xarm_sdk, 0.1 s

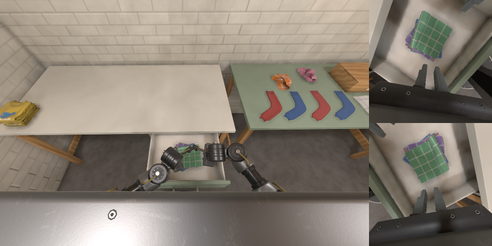R 386 -114 828, 26 10 -96, 96 -15 24, 18. L 359 36 830, 25 -7 -97, -92 -34 -21, 18. Base. Head 0 57. Camera 120 0 1593, 54 0 -84, 0 -100 0
right.set_servo_cartesian([385.7, -114.3, 827.7, 165.7, -8.0, 83.2])
right.set_gripper_position(141)
left.set_servo_cartesian([359.2, 36.4, 830.5, -167.6, -8.7, -71.8])
left.set_gripper_position(141)
base.move(0.0, 0.0, 0.0)
head.move(0.1, 57.2)

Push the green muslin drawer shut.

right.set_servo_cartesian([385.5, -117.8, 843.6, 164.4, -9.8, 75.1])
left.set_servo_cartesian([346.5, 39.0, 840.2, -168.1, -9.9, -63.8])
base.move(0.1, 0.0, 0.0)
